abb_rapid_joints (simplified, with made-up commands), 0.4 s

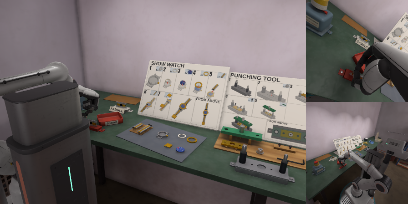R joints 90 -44 132 -16 63 -19, 85 -328 58, 0 -2 -100, 3 -100 2, 0, tips 24 55 155, 26 77 157, 9 64 89, -14 61 80, -31 59 72. Torso joints 193. Base. Camera -793 345 539, 54 -77 -35, -82 -57 0
MoveAbsJ [89.7,-43.9,132.1,-16.1,63.0,-18.8], v10, fine, tool0;
g_MoveTo 0.0;
Set_thumb [24.4,55.2,154.6];
Set_index [26.5,76.9,156.8];
Set_middle [9.5,63.8,89.2];
Set_ring [-14.0,60.9,79.7];
Set_little [-31.1,59.0,72.1];
Set_torso [193.0];
Set_base [0.0,0.0,0.0];

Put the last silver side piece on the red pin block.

MoveAbsJ [90.0,-43.6,132.3,-15.5,62.6,-19.3], v10, fine, tool0;
Set_thumb [25.5,61.2,151.6];
Set_index [27.5,70.8,153.6];
Set_middle [9.5,64.0,89.2];
Set_ring [-14.1,61.2,79.5];
Set_little [-30.3,58.6,72.6];
